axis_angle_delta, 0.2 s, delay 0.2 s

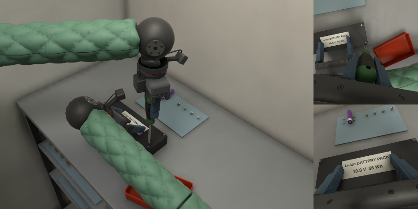R 828 -82 56, 61 -44 -65, -59 -81 0, 100. L 742 -164 198, 0 0 -100, -87 -49 0, 31. Base. Camera 208 -237 698, 74 8 -67, 14 -99 4

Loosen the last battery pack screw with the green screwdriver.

right position: 0.0 -0.1 -0.8; rotation: 0.36 0.93 0.10 0.8
left position: -0.4 0.0 0.0; rotation: 0.00 0.00 -1.00 53.5; gripper: 0.0
base: 0.0 0.0 0.0
